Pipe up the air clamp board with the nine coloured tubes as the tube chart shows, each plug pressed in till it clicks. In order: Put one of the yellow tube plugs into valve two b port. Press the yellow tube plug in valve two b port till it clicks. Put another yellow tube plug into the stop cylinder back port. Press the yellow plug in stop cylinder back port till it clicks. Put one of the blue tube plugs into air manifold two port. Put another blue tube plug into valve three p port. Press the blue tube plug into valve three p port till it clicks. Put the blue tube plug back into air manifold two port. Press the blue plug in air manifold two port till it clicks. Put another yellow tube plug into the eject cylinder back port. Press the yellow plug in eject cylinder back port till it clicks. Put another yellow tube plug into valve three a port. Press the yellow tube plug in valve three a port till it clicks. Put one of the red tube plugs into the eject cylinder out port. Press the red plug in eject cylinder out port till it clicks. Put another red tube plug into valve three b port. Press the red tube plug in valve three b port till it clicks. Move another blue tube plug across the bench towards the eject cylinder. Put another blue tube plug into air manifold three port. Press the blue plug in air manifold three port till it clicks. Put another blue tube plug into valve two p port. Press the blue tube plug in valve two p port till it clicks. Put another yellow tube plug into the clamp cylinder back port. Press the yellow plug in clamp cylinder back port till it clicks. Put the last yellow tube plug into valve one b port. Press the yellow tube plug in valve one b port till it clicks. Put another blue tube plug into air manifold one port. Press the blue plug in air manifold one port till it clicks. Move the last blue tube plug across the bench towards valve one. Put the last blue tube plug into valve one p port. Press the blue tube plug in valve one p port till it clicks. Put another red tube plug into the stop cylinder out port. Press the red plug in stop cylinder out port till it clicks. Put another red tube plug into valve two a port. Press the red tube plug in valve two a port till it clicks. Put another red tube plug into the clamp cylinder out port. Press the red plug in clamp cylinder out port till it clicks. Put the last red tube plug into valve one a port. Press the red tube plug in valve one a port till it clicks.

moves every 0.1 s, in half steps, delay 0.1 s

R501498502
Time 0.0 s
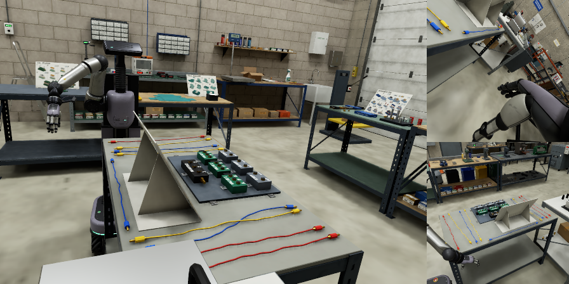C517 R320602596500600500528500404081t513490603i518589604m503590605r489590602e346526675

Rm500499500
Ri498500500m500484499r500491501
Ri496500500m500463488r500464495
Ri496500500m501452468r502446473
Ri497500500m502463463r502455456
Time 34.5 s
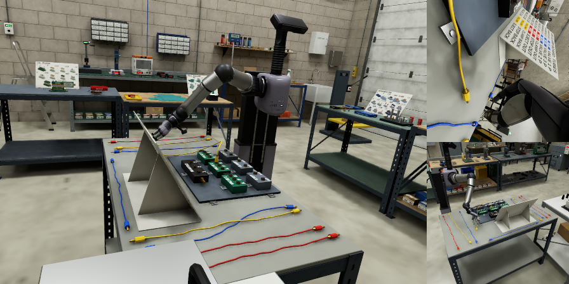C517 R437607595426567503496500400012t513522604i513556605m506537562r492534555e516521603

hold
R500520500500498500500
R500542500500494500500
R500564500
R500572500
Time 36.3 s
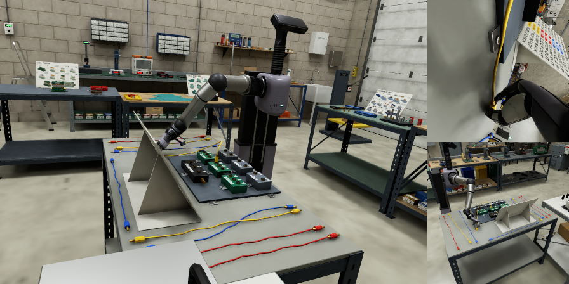C517 R437624595426567500500500400006t513527605i513553605m506537562r492534555e510533606

Rt500505500i500495500
Rt500503499i500497499
Rt501508497i501493497m500500499r500500498
R501486502m500500497
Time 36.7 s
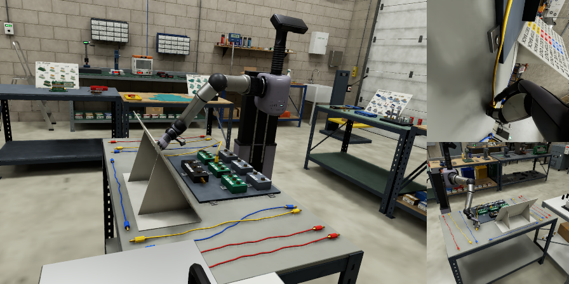C517 R437624595426567500499500400004t512528605i513551606m506537562r492534555e510533606

R501464502i501493498r500500497
R503432501t501507498m500500497
R503400501499498503500m500500497r500500498
R506374499500496504500r500500498
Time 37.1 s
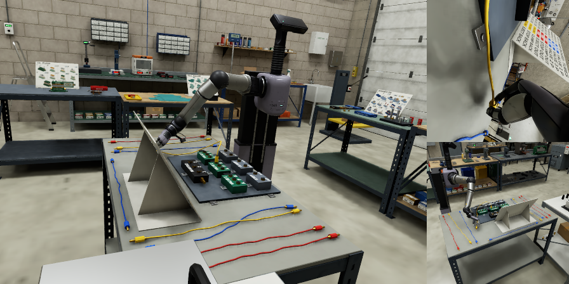C517 R437617595426567500500500400003t513529604i513551605m506537559r492534552e511529605

R512356496500494504500
R533360485501492502500t501508498i502491497m500500498r500500498
R563378469499490498500t501510497i502490497m500500498r500500498
R595408452500490496500t501511496i502489496m500500498
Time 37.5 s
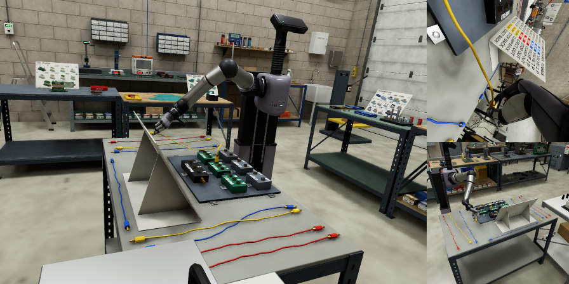C517 R440595593425566497504500400003t513529604i513551605m506537556r492534550e521515603

R618442437502488490500t501513496i501488496m500500498r500501498
R631468431502488483500t502514495i502486495m500500498
R636486428501488477500t502512496i502488496
R637494425503488471500t502514495i503486495r500501499
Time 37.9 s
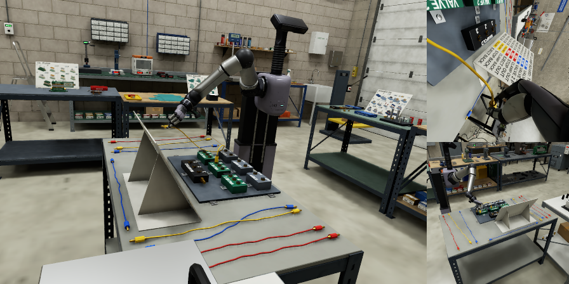C517 R459585582430571493510500401002t512529604i513551605m506537554r492535548e537503602

R637496425505486463500t501512496i501488496
R637496425509486457500t501514496i501486495r500501499
R635494426509486450500
R630494429511486444500t502514495
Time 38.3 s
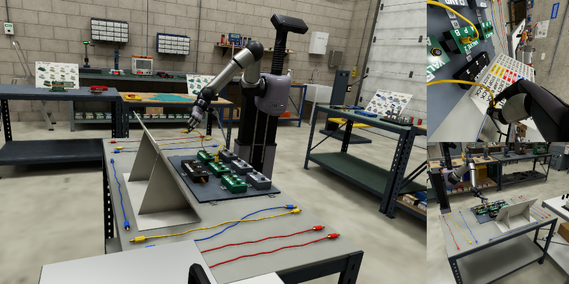C517 R483585569448585491518501402002t512529604i513551605m506537553r492536547e548493606

R620492432511486444500m500501499
R612492434513488443500
R607494436515490442500
R610496435516490437500
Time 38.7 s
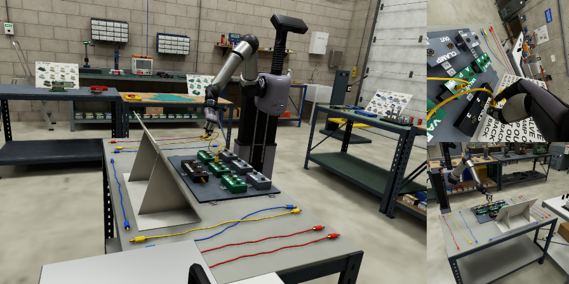C517 R504585557478597494526500403002t512530604i513551605m506538552r492536547e543486614

R618500433520490431500
R624502430524488426500
R628504425528488424500
R630508424528490424500
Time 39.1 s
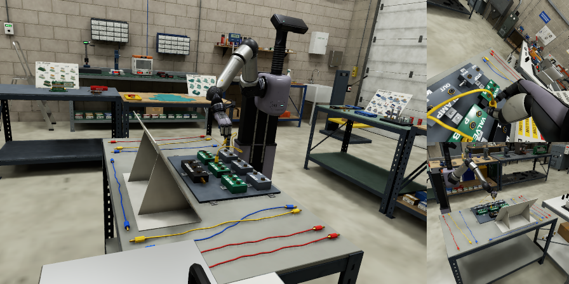C517 R525585546518598506532500405002t512530604i513551605m506538552r492536547e542492609

R630518424527492427500
R615534435523494438500
R591550449518496452500
R560558468510498468500
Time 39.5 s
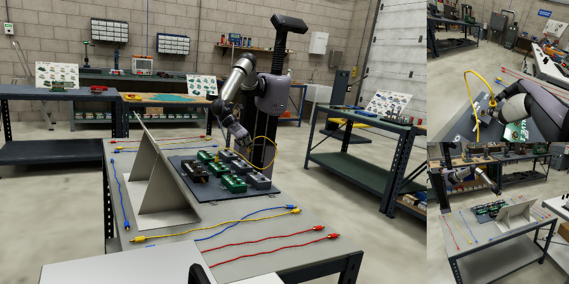C517 R547588534553582522538501407002t512530604i513551605m506538552r492536547e541507598

R534554484504500482500
R515540494
R506524499501500497500t502510497i502489496
R503512501t502506499i501493498m500500501
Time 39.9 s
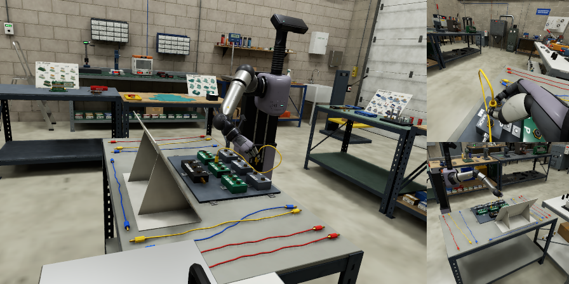C517 R553597531562575526538500408002t512530604i513551605m506538552r492536547e540520594

Rm500499501r500500501
Rm500499502
hold
R502498504
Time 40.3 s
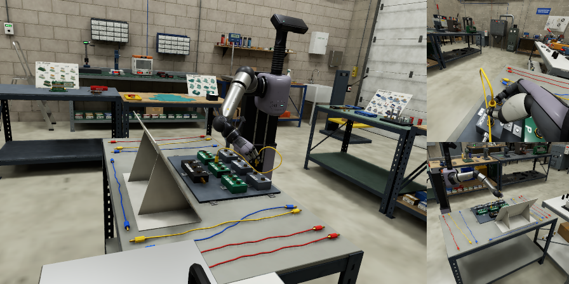C517 R553598530562574526538500408003t513528605i513551605m506537554r492536548e540521593

hold
hold
R500502500498500496500
R497506499498500492500
R496518500497500490500
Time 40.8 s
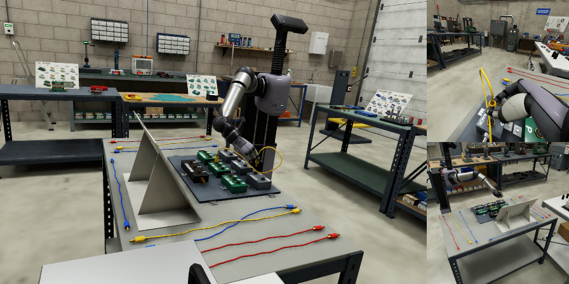C517 R553598530562574526538500408003t513528605i513551605m506537554r492536548e539522593

R494526501496502488500
R496530502
R498524501
R501516502t500507497r500499501
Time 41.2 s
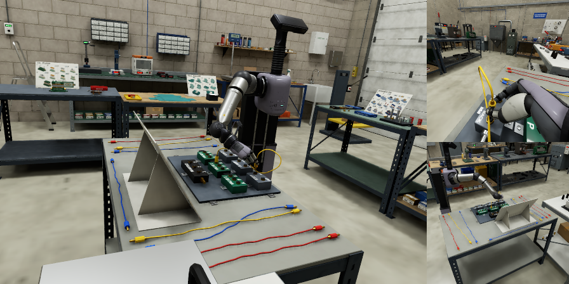C517 R552602530567570524538496407003t513528605i513551605m506537554r492536548e537527593

hold
R506500508
R510498515
R513496520
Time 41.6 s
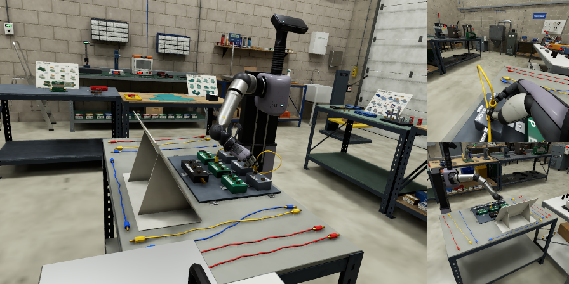C517 R553604530567570524537496407003t513529604i513551605m506537554r492535549e537529592

R514498522
R514500522
R514502522
R511492517
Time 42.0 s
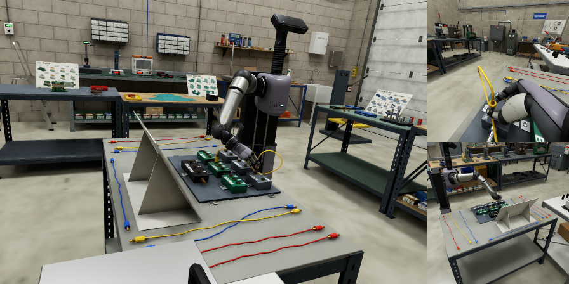C517 R555604534567570524537496407003t513529604i513551605m506537554r492535549e537525593

R506478508500498500500
R497466495
R489464483
R486470478
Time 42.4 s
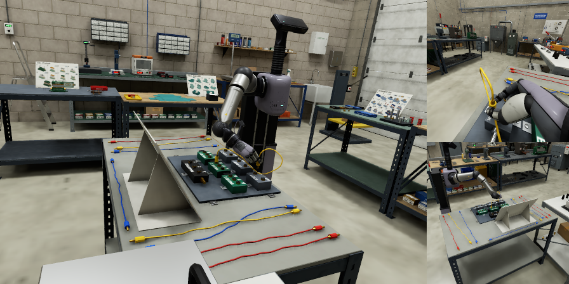C517 R555601534567570524538496408003t513529604i513551605m506537554r492535549e538522593

R487478480
hold
hold
R500496500
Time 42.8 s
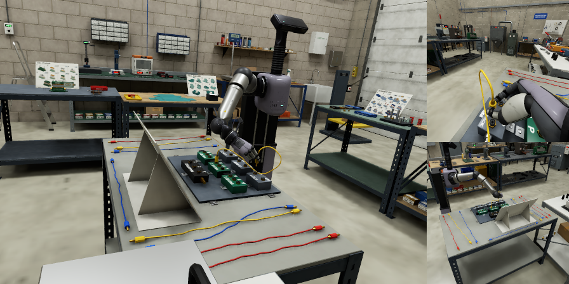C517 R553598531567570525538496408003t513529604i513551605m506537554r492535549e537523593

hold
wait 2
R501506502497500499500
R501514502
R501524502496502497500
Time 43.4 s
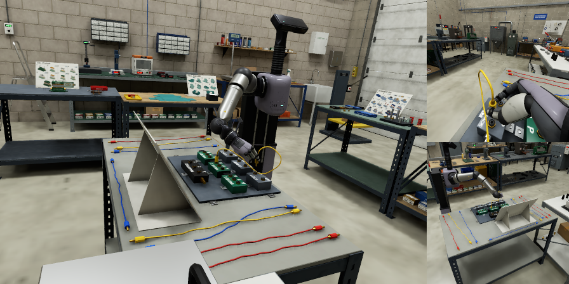C517 R553598531567570524538495408003t513529604i513551605m506537554r492535549e537523593

R501528502
R501528502
R502524504
R502518504
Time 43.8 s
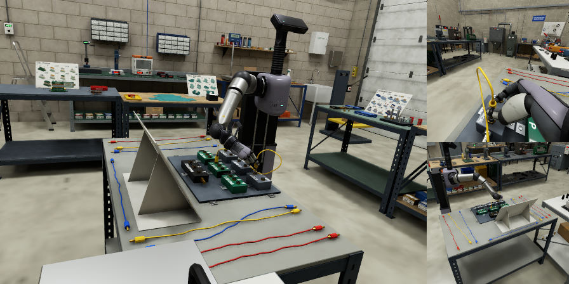C517 R553603531568570523537494407003t513529604i513551605m506537554r492535549e537527593

R503514501
R503508501498500505500e494502501
R504504503497500511500e501488502
R505500504492500523500t499507498i502492497
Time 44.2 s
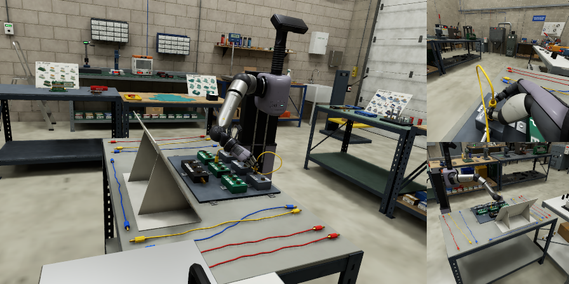C517 R553605531567571522537494407003t514529604i513551605m506537554r492535549e536529592

R505500504487502534500t499508498i502490497r500501499
R507498505484502542500t499510497i502489496m500500499
R506498506481502546500t499512497i501488496
R506498506481502546500t499513496i501487495r500500499
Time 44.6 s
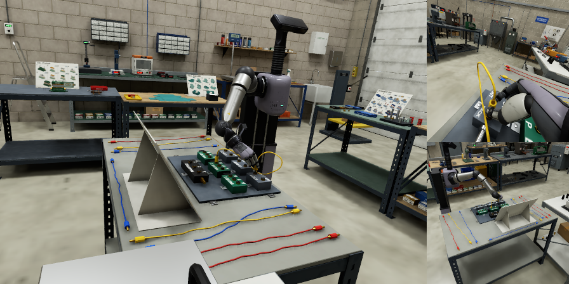C517 R553605531553583516538494408003t514529604i514550605m506537554r492536548e540522593

R505500504481504549500t499515495i502486495
R506500503482504548500
R506502503483504545500t499514495m500501499
R505502504488502533500i502485495
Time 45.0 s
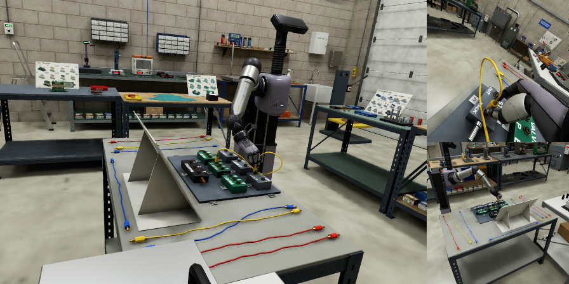C517 R554605531529596505537494407002t513529604i513550605m506537553r492536547e547512595

hold
hold
hold
hold
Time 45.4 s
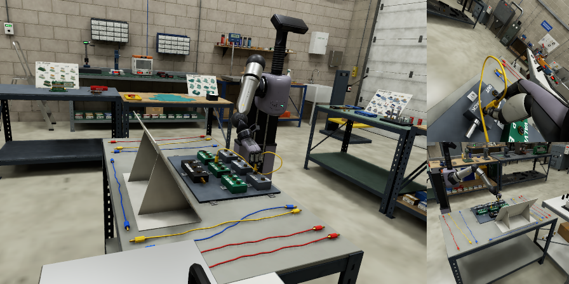C517 R554605531518598501537494407002t512529604i513550605m506538552r492536547e550508596

hold
hold
hold
hold
Rt501516494i503482493
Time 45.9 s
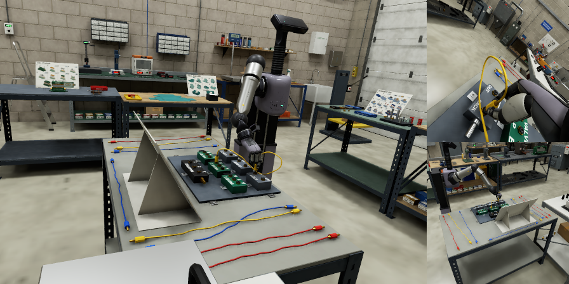C517 R554606531518598501537494407002t512529604i513550605m506538552r492536547e551508596

R500504504t503523490i505476488
R500510504t503524490i505475488
R500518504
R499520503
R497522504
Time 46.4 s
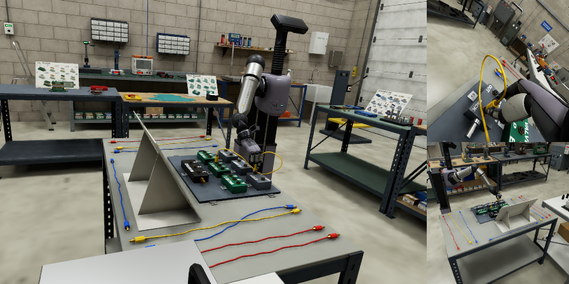C517 R554606531518598501538494408002t512529604i513550605m506538552r492536547e550509596

hold
hold
hold
hold
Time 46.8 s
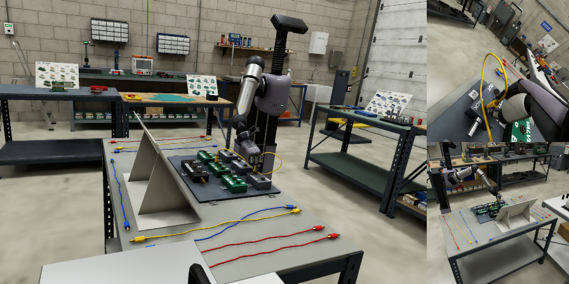C517 R554608531518598501538493408002t512529604i513550605m506538552r492536547e550510596

hold
hold
R501504502t502520492i503480491
R503498501t501508498i501492498
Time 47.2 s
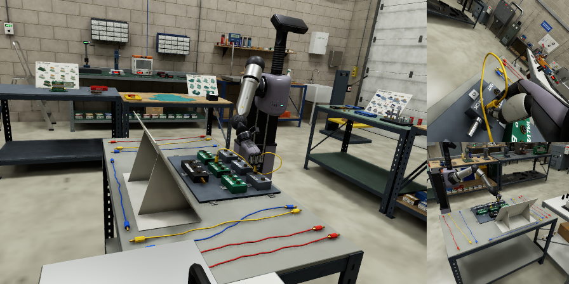C517 R554608531518598501537494408002t512529604i513550605m506538552r492536547e550510596

R504496500t500499500i499501500
R504496500t500498500i497502500
R502492499504500503500t501497500i499503500
R500484500505500502500t501496500i499504500
